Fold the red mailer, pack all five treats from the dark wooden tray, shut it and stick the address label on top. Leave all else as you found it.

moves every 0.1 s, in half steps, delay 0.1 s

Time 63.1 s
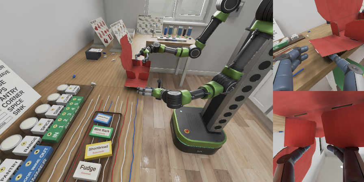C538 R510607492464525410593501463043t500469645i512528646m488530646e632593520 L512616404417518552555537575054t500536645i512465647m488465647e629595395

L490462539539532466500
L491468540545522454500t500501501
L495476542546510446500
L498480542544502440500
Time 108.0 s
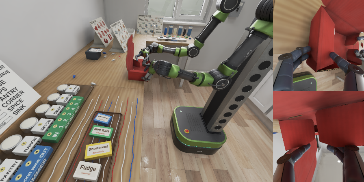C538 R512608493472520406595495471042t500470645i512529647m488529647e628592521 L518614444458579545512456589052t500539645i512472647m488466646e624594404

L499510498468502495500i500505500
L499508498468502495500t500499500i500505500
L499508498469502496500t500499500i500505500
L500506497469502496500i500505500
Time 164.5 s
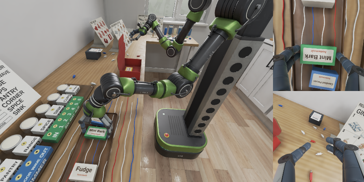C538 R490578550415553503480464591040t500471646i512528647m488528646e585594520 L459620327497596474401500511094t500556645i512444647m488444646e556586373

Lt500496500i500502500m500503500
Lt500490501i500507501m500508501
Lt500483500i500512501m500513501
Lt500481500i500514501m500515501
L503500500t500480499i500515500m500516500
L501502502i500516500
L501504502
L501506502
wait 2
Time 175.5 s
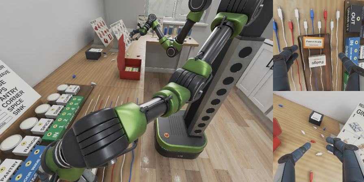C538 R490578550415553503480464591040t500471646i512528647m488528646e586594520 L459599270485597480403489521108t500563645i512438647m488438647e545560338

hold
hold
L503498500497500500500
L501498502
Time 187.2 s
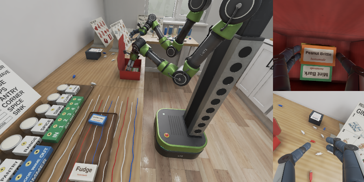C538 R490578551415553503480464591040t500471646i512528647m488528646e585594520 L487616474465593502507500600097t500558645i512444647m488444647e573593409

Lm500497500
Lm500501500
Lm500503500
hold
L502496499
L502492499
L510474497
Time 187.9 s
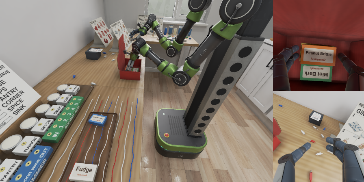C538 R490578551415553503480464591040t500471646i512528647m488528646e585594520 L487616474465593503507500600104t500561645i512440647m488440647e573593409

L523444497499500496500
L545422495500500490500
L566414493498500484500
L559416466498496484500
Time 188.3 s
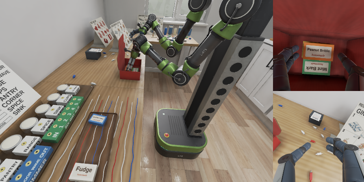C538 R490578551415553503480464591040t500471646i512528647m488528646e585594520 L491609473467594503507500600104t500561645i512440647m488440647e572592410

L527420418498486491500
L490424372497476500500
L469428338498468507500
L465432324496464508500
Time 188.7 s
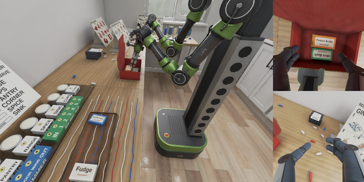C538 R490578551415553503480464591040t500471646i512528647m488528646e585594520 L495598465471596500502500600104t500561645i512440647m488440647e572592408

L468436316496462508500
L473444312495458507500
L476452309493456508500
L478462305495452507500
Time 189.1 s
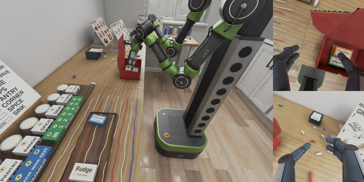C538 R490578551415553503480464591040t500471646i512528647m488528646e585594520 L490587435467594493481501598104t500561645i512440647m488440647e571593400

L478472305494448505500
L474484303495446504500
L470498304497442502500
L463512305498442501500
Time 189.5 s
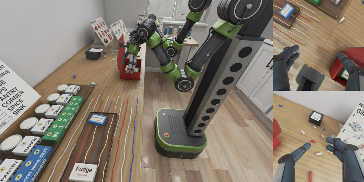C538 R490578551415553503480464591040t500471646i512528647m488528646e585594520 L486583406468593482456502590104t500561645i512440647m488440647e570593393

L457526307501440502500
L454538310501442502500
L450546312502442503500
L450552312504446505500
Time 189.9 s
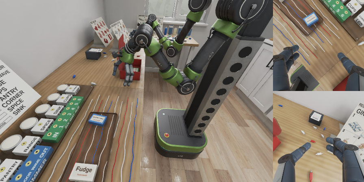C538 R490578551415553503480464591040t500471646i512528647m488528646e585594520 L480586380474593476434501575104t500561645i512440647m488440647e569593388

L450554312506446508500
L452550311507448509500
L451544309509450511500
L449532308509454511500
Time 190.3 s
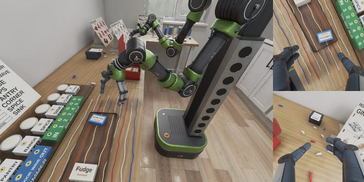C538 R490578551415553503480464591040t500471646i512528647m488528646e585594520 L472595349480594472414496551104t500561645i512440647m488440647e565591379

L448518306509456511500
L450508305508458507500
L450502305507460499500
L457502304505462491500
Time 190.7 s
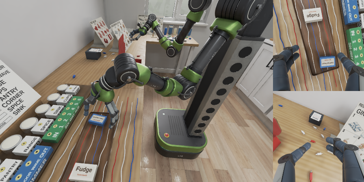C538 R490578550415553503480464591040t500471646i512528647m488528646e585594520 L465598324482594473406491532104t500561645i512440647m488440647e559586370

L466500302505464483500
L479500333504470482500
L492498387500480487500
hold
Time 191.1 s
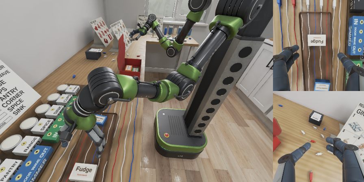C538 R490578550415553503480464591040t500471646i512528647m488528646e586594520 L459598293495596474401498512104t500561645i512440647m488440647e545570352

hold
hold
hold
hold
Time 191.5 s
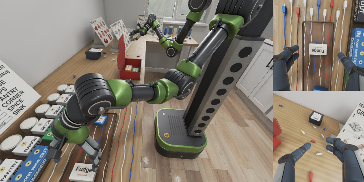C538 R490578550415553503480464591040t500471646i512528647m488528646e586594520 L459598288497596473400500509104t500561645i512440647m488440647e544569351

L502534499500498500500t500497500i500501500m500501500
L502570499500496500500t500491501i500506501m500506501
L503602500t500497500i500502500m500502500
L501612502t500491501i500507501m500507501
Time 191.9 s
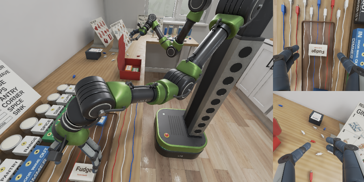C538 R490578550415553503480464591040t500471646i512528647m488528646e586594520 L459602288498596473400500509100t500558645i512442647m488441647e545570351

L501594502500498500500t500502500i500500499m500501500
L501570502
L504540502
Li500499500
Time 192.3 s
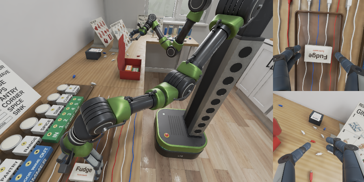C538 R490578550415553503480464591040t500471646i512528647m488528646e586594520 L458617288498596473400500507093t500555646i512445647m488445647e546571353

hold
L501500502
hold
hold
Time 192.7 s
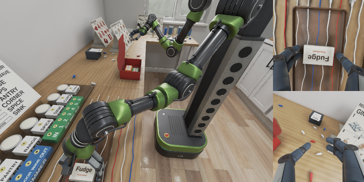C538 R490578550415553503480464591040t500471646i512528647m488528646e586594520 L458620288498596473400500507096t500557646i512444647m488445647e546572353

Lt500496500i500504500m500503500
Li500505500
Lt500496500i500505500m500504500
Lt500496500i500505500m500504500
L503498500t500495500i500505500
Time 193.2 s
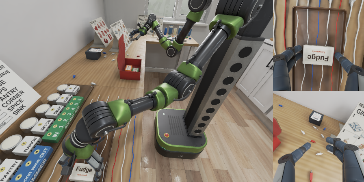C538 R490578550415553503480464591040t500471646i512528647m488528646e586594520 L458620288498596473400500507087t500553646i512449646m488448647e546572353

Li500505500m500504500
Lt500495500i500505500m500504500
Lt500495500i500505500m500504500
Li500501500m500504500
Lt500501500m500504500
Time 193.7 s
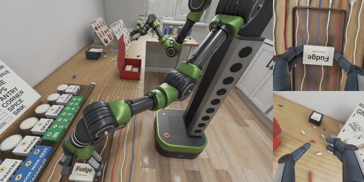C538 R490578550415553503480464591040t500471646i512528647m488528646e586594520 L459620288498596473400500507078t500548646i512453646m488453647e546572353

Lt500499500m500499500
Lt500493500i500506500m500504500
Lt500485499i500511500m500509500
Lt500481498i500515499m500513499
Lm500513499
L501498502t500482498i500516499m500515499
L501500502
L501502502
L501504502
hold
hold
L503504500
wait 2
L503502500
L503492500
L503476500
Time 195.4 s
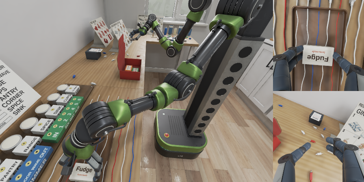C538 R490578550415553503480464591040t500471646i512528647m488528646e586594520 L458620288498596473400500507074t500545645i512454646m488454647e546572353

L503440500
L500406510500502500500
L491410556499512496500
L481436612500524487500
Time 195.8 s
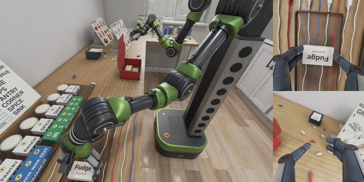C538 R490578550415553503480464591040t500471646i512528647m488528646e585594520 L458612288498596473400500508074t500545645i512454646m488454647e546571353

L478464658498534481500
L479476680497538477500
L484474686497540477500
L488470688495540478500
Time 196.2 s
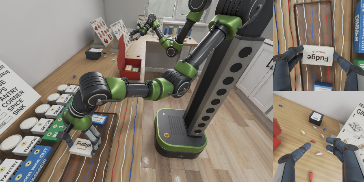C538 R490578550415553503480464591040t500471646i512528647m488528646e585594520 L455606310502596472403509524074t500545645i512454646m488454647e543575363

L491462688495540481500
L493454687496540482500
L493444684496540485500
L492434680496540488500
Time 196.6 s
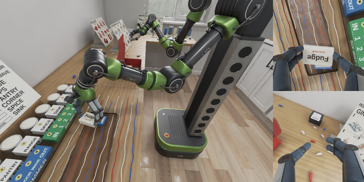C538 R490578550415553503480464591040t500471646i512528647m488528646e586594520 L453600338506595469412519543074t500545645i512454646m488454647e541577375

L492424677495540494500
L493418674498540497500
L495412670498540501500
L495408667498540504500
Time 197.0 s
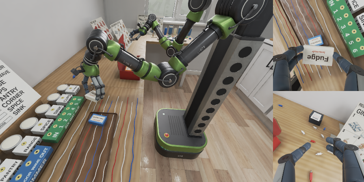C538 R490578550415553503480464591040t500471646i512528647m488528646e586594520 L452591362503594465422524558074t500545645i512454646m488454647e539576383

L498404665498538507500
L503402664500538510500
L507400663500536513500
L513400661502536516500
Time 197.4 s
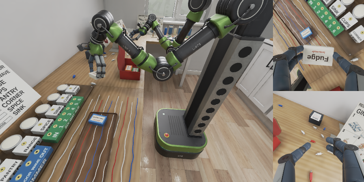C538 R490578551415553503480464591040t500471646i512528647m488528646e586594520 L450575390491593465436522574074t500545645i512454646m488454647e534572396

L522398659502536519500
L529400658505536522500
L540402657506536523500
L550406657507536525500
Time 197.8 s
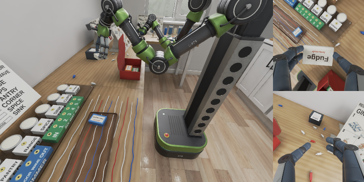C538 R490578551415553503480464591040t500471646i512528647m488528646e586594520 L452562412478592468448517584074t500545645i512454646m488454647e533570404

L563414654508536527500
L575422652511536530500
L591434647512536531500
L608448642515536532500
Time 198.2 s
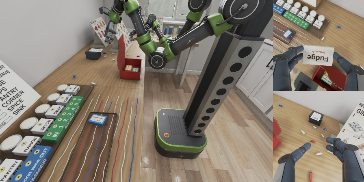C538 R490578551415553503480464591040t500471646i512528647m488528646e586594520 L460548436460589477463507593074t500545645i512454646m488454647e534569415

L624476631516536530500
L635506618516536526500
L630552599514536514500
L617592580508534501500
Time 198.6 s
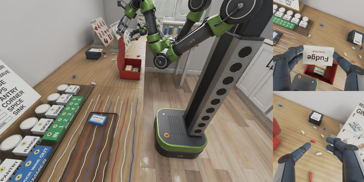C538 R490578551415553503480464591040t500471646i512528647m488528646e586594520 L476543458443582493481495598074t500545645i512454646m488454647e545575424

L591630560502530486500
L568656543496526475500
L546672530491520466500
L535680521489518460500
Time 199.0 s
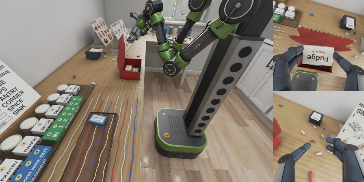C538 R490578551415553503480464591040t500471646i512528647m488528646e585594520 L492563470446584504499494600074t500545645i512454646m488454647e564587418

L531682514490516455500
L528674506490512455500
L523628500493508465500
L513576497495504478500
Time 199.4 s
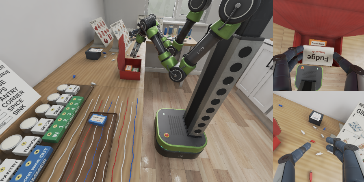C538 R490578551415553503480464591040t500471646i512528647m488528646e585594520 L497590473467594502506499600074t500545645i512454646m488454647e570591413

hold
hold
hold
L503498498
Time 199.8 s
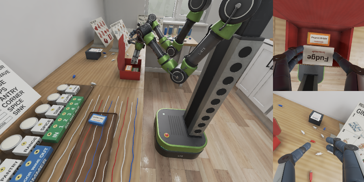C538 R490578551415553503480464591040t500471646i512528647m488528646e585594520 L498597473473596502507500600074t500545645i512454646m488454647e570591412

L503502498
L509530498
L512562498
L513590497
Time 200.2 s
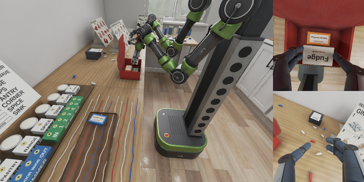C538 R490578551415553503480464591040t500471646i512528647m488528646e585594520 L499600473473596502507500600074t500545645i512454646m488454647e572592411

L510598497
L508584497
L505560496
L503536498
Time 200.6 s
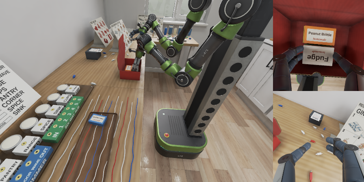C538 R490578551415553503480464591040t500471646i512528647m488528646e585594520 L500614473474596501507500600074t500545645i512454646m488454647e578594407

hold
hold
hold
hold
Lt500491500i500508500m500507500
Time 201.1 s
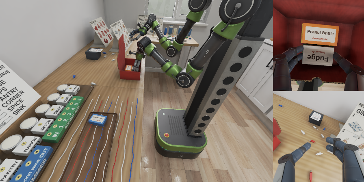C538 R490578551415553503480464591040t500471646i512528647m488528646e585594520 L500616473473596501507500600075t500546645i512454646m488453647e578594407

Lt500500501i500500501m500500501
Lt500502500i500498500m500498500
Lt500503500i500497500m500497500
Lt500503500i500497500m500497500
Lt500509500i500493500m500493500
hold
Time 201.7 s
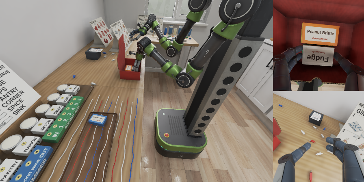C538 R490578551415553503480464591040t500471646i512528647m488528646e585594520 L500616473473596502507500600082t500549646i512450647m488450647e578594407

hold
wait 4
L502496499
L502492499
L502476499
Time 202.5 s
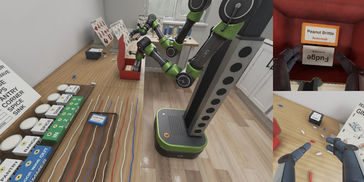C538 R490578551415553503480464591040t500471646i512528647m488528646e585594520 L500616473473596502507500600094t500556646i512445647m488445647e578594407

L500452497
L496428498
L492414499
L483418472501492504500
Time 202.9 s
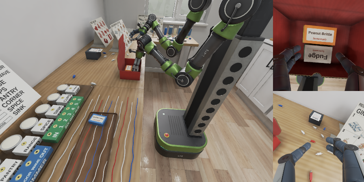C538 R490578551415553503480464591040t500471646i512528647m488528646e585594520 L500611473473596502507500600094t500556646i512445647m488445647e577594408

L475434423504476512500
L473450373505462519500
L477456339506452523500
L484456326507446525500
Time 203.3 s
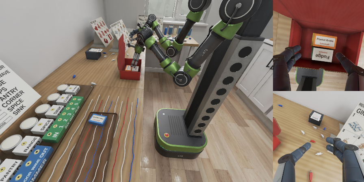C538 R490578551415553503480464591040t500471646i512528647m488528646e585594520 L496599462468595500495498600095t500557646i512445647m488445647e577595404

L492452323508442527500
L486462328511440514500
L467480332516440495500
L448498335519442479500
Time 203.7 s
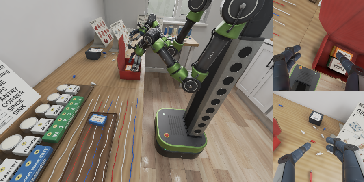C538 R490578551415553503480464591040t500471646i512528647m488528646e585594520 L494593438458591495471492595095t500557646i512445647m488445647e585597398

L441508332519444475500
L442510327515446478500
L449508323509448483500
L453506322506448488500
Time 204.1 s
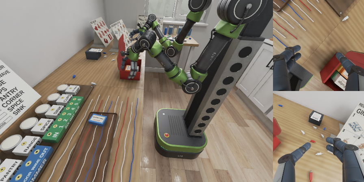C538 R490578551415553503480464591040t500471646i512528647m488528646e585594520 L486594413470595493443488581095t500557646i512445647m488445647e580596394

L453506322503448490500
L449508323500448490500
L440510325497448492500
L431512330494448492500
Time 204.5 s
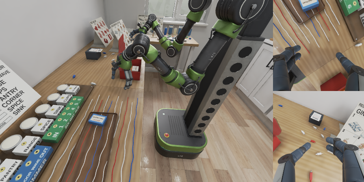C538 R490578551415553503480464591040t500471646i512528647m488528646e585594520 L478595383480597489421490560095t500557646i512445647m488445647e570593387

L421514336491450495500
L411514343488452494500
L401512349484454492500
L412508376485462494500
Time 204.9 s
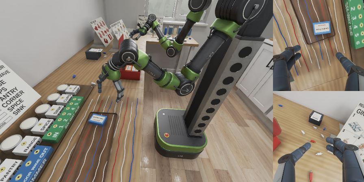C538 R490578551415553503480464591040t500471646i512528647m488528646e585594520 L466597358488597481407496537095t500557646i512445647m488445647e558588380

L440504418
L468500459
L489498486496496501500
hold
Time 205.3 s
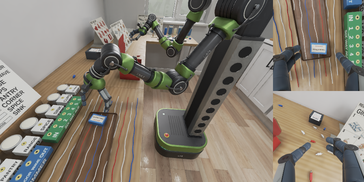C538 R490578550415553503480464591040t500471646i512528647m488528646e586594520 L456599345494597475403500525095t500557646i512445647m488445647e551584377

hold
hold
L500534500500496500500t500499500i500501500
L503570500500494500500t500494500i500504500m500503500
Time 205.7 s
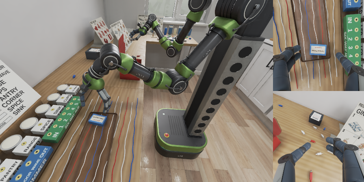C538 R490578551415553503480464591040t500471646i512528647m488528646e586594520 L456598345494596474403500524095t500557646i512445647m488445647e551584377

L503602500500494500500t500497500i500503500m500502499
L504612499t500496500i500503500m500502500
L503596500t500489500i500509500m500508500
L503572500498498501500t500501500i500501500m500501500
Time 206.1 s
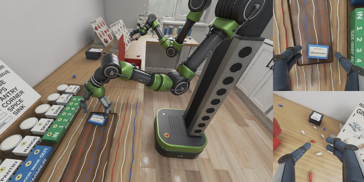C538 R490578550415553503480464591040t500471646i512528647m488528646e586594520 L456613345495596474402500522088t500552646i512448647m488447647e556586379

L503540500t500503500i500499500
Lt500506500
L503506500
hold
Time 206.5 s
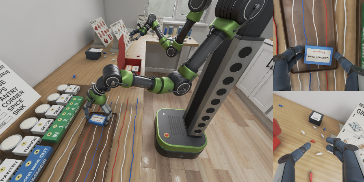C538 R490578550415553503480464591040t500471646i512528647m488528646e585594520 L456619345494596474402500521086t500553646i512449647m488449647e557587380

hold
Lt500496500i500504500m500504500
Lt500495500i500505500m500505500
hold
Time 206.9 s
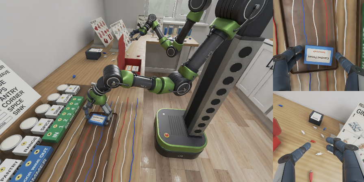C538 R490578551415553503480464591040t500471646i512528647m488528646e585594520 L456620345494596473402500521085t500552646i512450647m488450647e557587380

Lt500495500i500505500m500505500
Lt500495500i500505500m500505500
Lt500495500i500505500m500505500
Lt500495500i500505500m500505500
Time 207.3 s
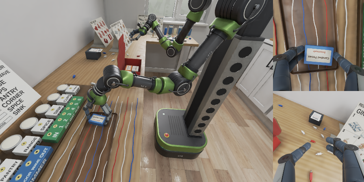C538 R490578551415553503480464591040t500471646i512528647m488528646e585594520 L456620345494596474402500521074t500547645i512456647m488456647e557588380

Lt500499500i500505500m500501500
Lt500494500m500504500
Lt500487499i500509499m500509499
Lt500481498i500513499m500513499
L502500499m500513499
L502502499t500482498i500515499m500515499
L502504499i500515498
L501504502
